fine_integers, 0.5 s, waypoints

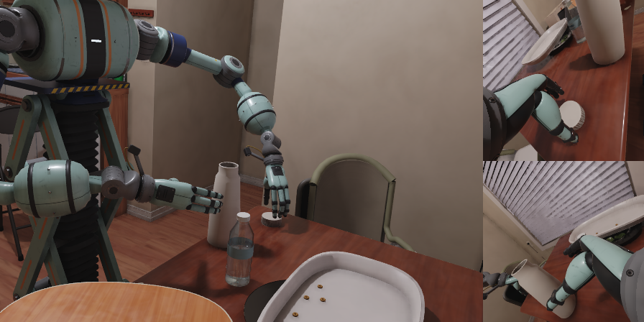R 458 29 923, 0 94 -34, 100 0 0, 96, tips 15 -12 123, 21 102 125, 4 107 126, -13 107 122. L 504 370 788, 1 0 -100, -72 69 0, 88, tips 15 3 124, 21 -100 126, 4 -99 125, -13 -99 122. Camera 1022 -782 1306, -47 84 -28, 86 51 9
45779,2896,92251,-14544,-14641,-10245,9600,1499,-1198,12308,2111,10234,12532,380,10657,12552,-1293,10672,12156,50429,37036,78834,-12256,28841,-31,8761,1506,349,12429,2128,-9971,12585,405,-9853,12519,-1259,-9908,12177

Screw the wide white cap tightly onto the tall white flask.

45690,8493,88960,-14569,-14643,-10233,9600,1508,-1203,12312,2124,10576,12399,387,10686,12490,-1284,10614,12153,50439,37194,75722,-12266,28834,77,5500,1505,-1171,12432,2123,-8206,12540,406,-8074,12520,-1258,-8164,12176
